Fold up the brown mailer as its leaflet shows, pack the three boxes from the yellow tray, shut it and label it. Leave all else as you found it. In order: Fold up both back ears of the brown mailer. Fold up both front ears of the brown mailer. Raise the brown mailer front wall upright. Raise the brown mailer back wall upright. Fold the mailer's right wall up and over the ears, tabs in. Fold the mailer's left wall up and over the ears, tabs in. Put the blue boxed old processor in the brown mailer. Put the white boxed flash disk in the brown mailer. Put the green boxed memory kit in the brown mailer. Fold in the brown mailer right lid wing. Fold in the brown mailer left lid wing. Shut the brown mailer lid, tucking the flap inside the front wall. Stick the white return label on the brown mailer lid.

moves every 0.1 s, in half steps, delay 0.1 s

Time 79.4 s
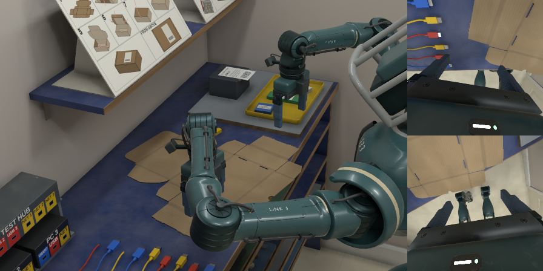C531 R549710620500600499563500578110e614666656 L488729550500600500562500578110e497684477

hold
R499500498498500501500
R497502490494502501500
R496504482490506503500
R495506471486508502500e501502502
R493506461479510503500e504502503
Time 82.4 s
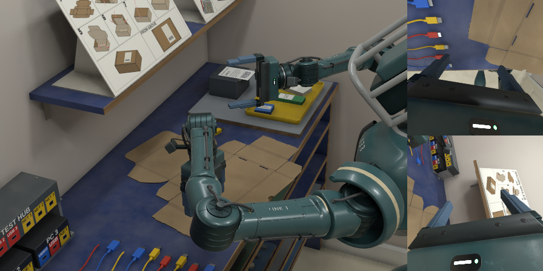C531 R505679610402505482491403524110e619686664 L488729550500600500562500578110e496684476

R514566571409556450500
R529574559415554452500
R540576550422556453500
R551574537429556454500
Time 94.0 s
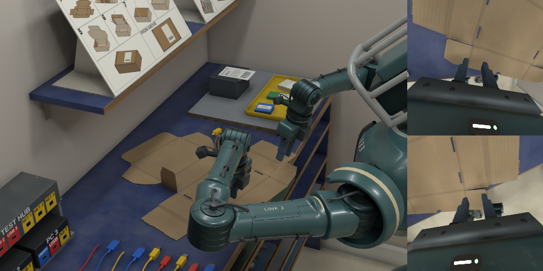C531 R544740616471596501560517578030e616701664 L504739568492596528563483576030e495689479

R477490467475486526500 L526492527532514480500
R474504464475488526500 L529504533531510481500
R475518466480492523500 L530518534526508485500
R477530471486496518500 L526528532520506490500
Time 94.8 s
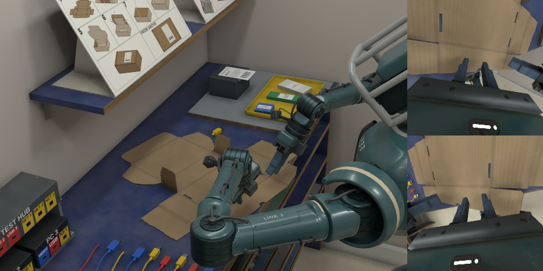C531 R535749604452586483547541578030e616713663 L514748579506586550566459563030e494695479

R493530495514504493500 L505530506490494511500
R497522499511504495500 L502522504493496508500
R500512500 L500512500
R502504499501500497505 L500502500498500501505
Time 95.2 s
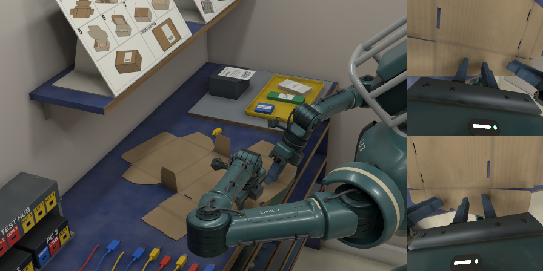C531 R534753604455589492550533580029e611713661 L514752580498589545567467567030e493695484

R503484501498500496500 L499482498497500499500
R507464505497500495510 L495460494496500497510
R517452521504502494500e506464508 L482450480492498502500
R528456535511504490504e511458510 L472456465488494508504
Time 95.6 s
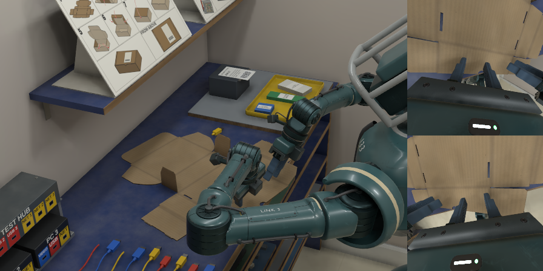C531 R536747606458591492552531580040e611709662 L513746578498591542566469568041e493692483

R535474545515510486500e514460511 L463476456484490512500
R530494552517514485508e510472506 L462496454481488516485
R492502562515510486500 L484512463484490521500
R451504564510504489511 L511520472491492527472
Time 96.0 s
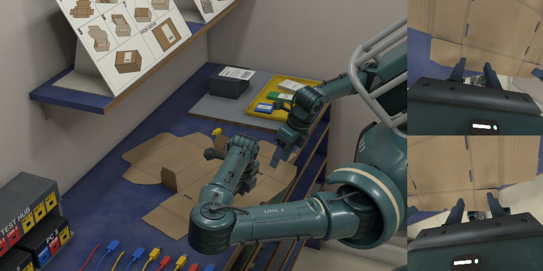C531 R540744617467594506560516578052e613703663 L507743569485594531564486576033e494690480

R431506551507502492500 L523526478493494528500
R430510534507502492515 L524524480495496527500
R428512517506500495500 L514514489497498517500
R427516506506500495516
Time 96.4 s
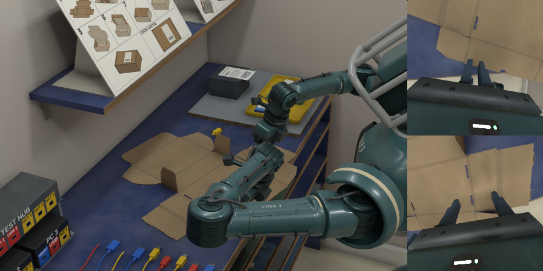C531 R525746625474596510562508578076e603702658 L511748565467591527562500578014e493690485

R428520497506500495500
R429524492506500495515
R432526488506502495500
R437528488505502496500
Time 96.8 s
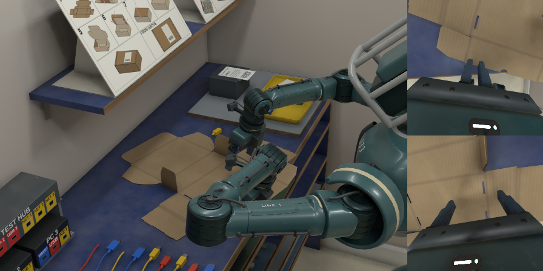C531 R510751624479597515562502578099e589703649 L511748565467591526562500578014e493690486

R460530490e466504467
R485534496
R497534499
R500534500500500500500 L500502500
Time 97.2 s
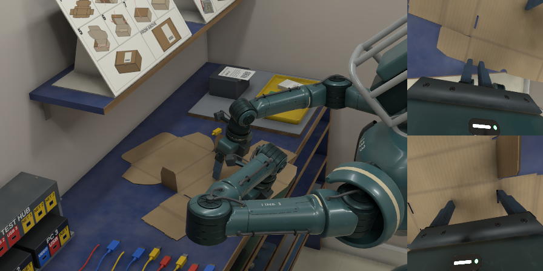C531 R505755623479596517563500578099e584704644 L511747565467591527562500578014e493689486

R500536500
hold
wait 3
L495502504
hold
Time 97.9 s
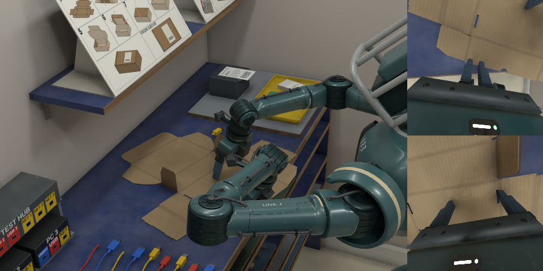C531 R505755623479596517563499578099e584704644 L511748565467591527562500578014e493689486

hold
L496502502
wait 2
R500530500497494499500
R500524500497488499500
R500524500497480499500
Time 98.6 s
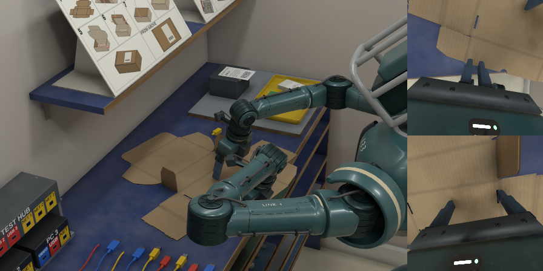C531 R505755623479596517561499579099e585704644 L511748565467591527562500578014e493690486

R500522500497474499500 L496498500499500498512
R501508502497480499500 L488488493500496491500
R505492502498490501490 L480480485500494482523
R532462498495498503500 L476482483499494480500
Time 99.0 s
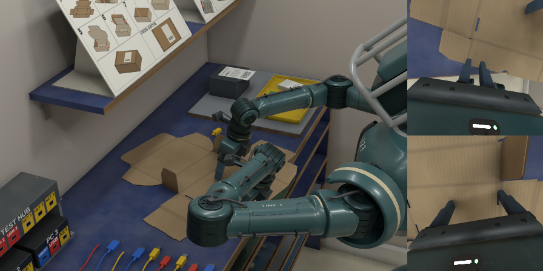C531 R505755623478597514552500586099e586704646 L509746564471592526561497579028e494689481

R565438491489504505481 L474488484500494482516
R590452499488508503500e570486557 L472496483501494484500
R603480506487510502489e581496558 L469500482500494482514
R609496510488510503500e594508557 L470502483500494482500
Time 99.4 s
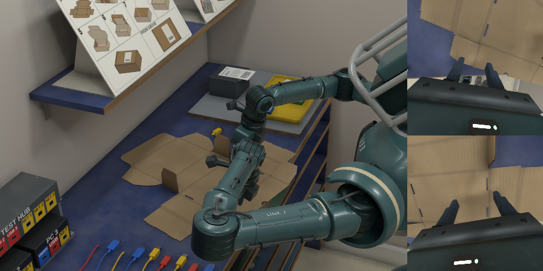C531 R520746623476597508555507583074e600701657 L503744560482595525556489582053e497691473

R610502511488508503490e603512553 L471502485501494484500
R613502512487508502500 L481500489e507498488
R605502511489510501500
R565500506494506501500 L500500500500500500500
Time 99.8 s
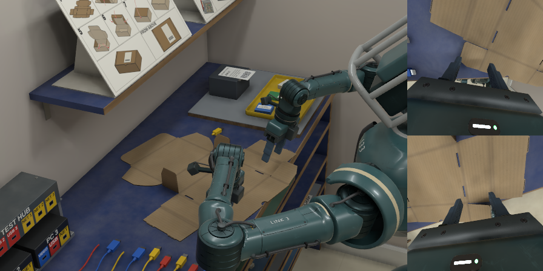C531 R543745625473596502560515579060e622703666 L498744558491596526553483583060e499691469

R523502502
R502502499
hold
hold
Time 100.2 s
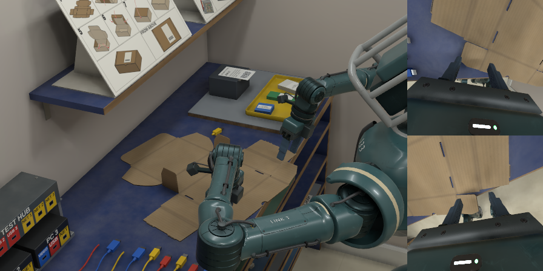C531 R549745625473596501561517577060e625704667 L498744558491596526552483583060e499691469

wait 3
L502500499
hold
hold
L500500500
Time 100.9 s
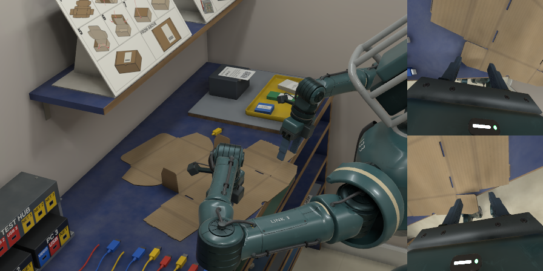C531 R549745625473596501561517577060e624704667 L499744558491596526553483583060e499691469

hold
R499500498498502501500 L496502502500502500500
R497506490498508501500 L479514503500512500500
R498512486500512500500 L463526507499520498500
R496520497 L475536508499516498500
R495524513500498500500 L498536510500506500500
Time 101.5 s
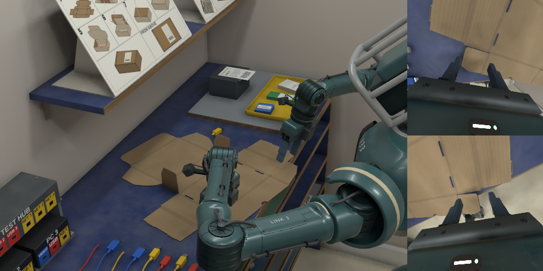C531 R548747624473596501565517574060e623704666 L495747558493596526559483579060e498692469

R497522512 L516522515501498502500
R496516502 L523506520501494502500
R495508494500498500500 L524500517500492500500
R495504494500498500496 L523500516500492500496
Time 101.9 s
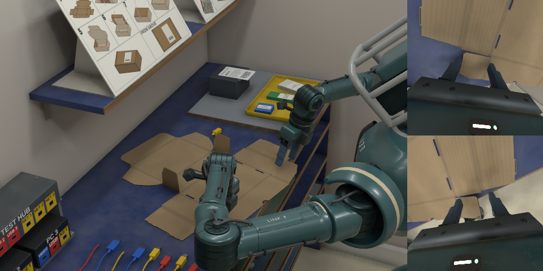C531 R547751625473596501564517574060e624706666 L496752561493596526560483579060e497694473

R494500492 L516494510500494500500
R492496488500500500490 L509486509500498500494
R491486486 L509476509
R488478479498498501492 L511474514503502496492
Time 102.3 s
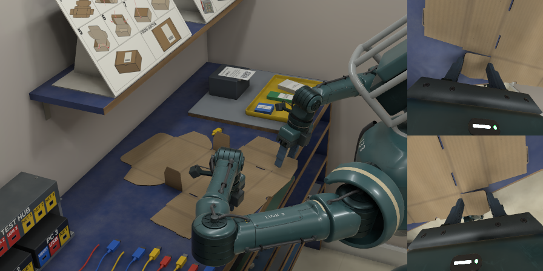C531 R547750624474596502564516575051e621706666 L499749563491596525556485581052e496692476

R487476477496496502500 L514474515503504496500
R488474479496494502494 L514472515502506499493
R489470481498492505500 L518470518503508501500e497482512
R487472477499490507492 L518474520506510499492e499484507
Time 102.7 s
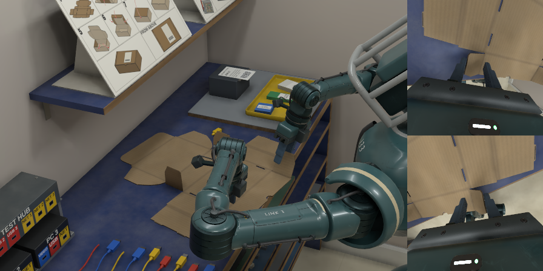C531 R544745620473596500561517577038e617704665 L502743566493596526559483579038e495689479

R486476476493488512500 L517476521515512495500
R484480477485488519500 L517480521522514490500
R480488472479488521500 L524490526526512485500
R477500467479490521500 L528500531526510485500
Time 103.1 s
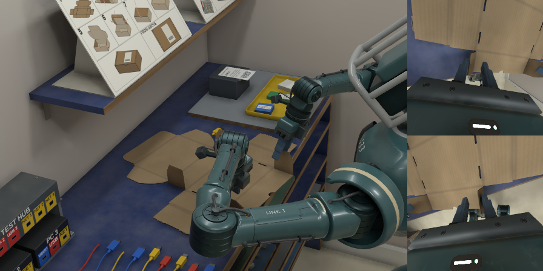C531 R541740615463592491552529580030e619706665 L506739571500593538564471571030e496691476

R476514465483492519500 L526514532523508489500
R476524469487494515500 L524524531520504490500
R481534474495498509500 L521534525512502497500
R483540479504500503500 L517540521502500504500
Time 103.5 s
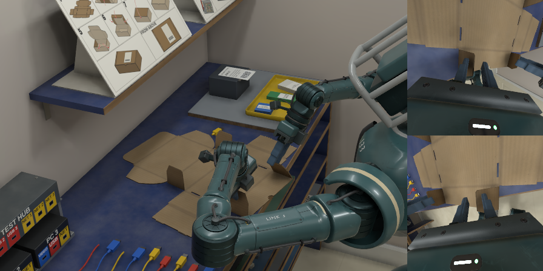C531 R536743608453585478543544579030e619712664 L512742578509585552565455562030e495695476

R488542484510504497500 L512540516494496510500
R491540491517506494500e463496487 L508540512489494514500
R495532494514506493500e468494489 L502542504488494512500
R496522497510504493500 L499540498490496507500
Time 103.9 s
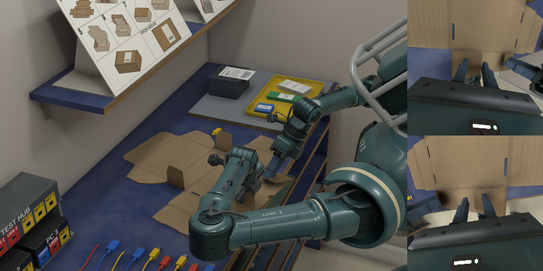C531 R534751605453587486546538581030e614713662 L514748581502587549566462564032e494695482

R498520501
R498514501500500496505 L497508499496500500506
R501496502 L496488497496500497500e502486504
R504474509497502495508 L491468491494498496507
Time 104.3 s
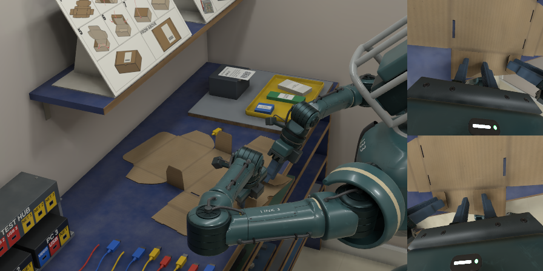C531 R533752604456589490548533582034e611712661 L515751581498589545567467567034e493694485

R516458523503504492500 L481454478492496502500
R527454538511504490504 L470454466486496509504
R534474548516508488500 L462474454482492513500
R530494552518512487507 L464496453481486516487
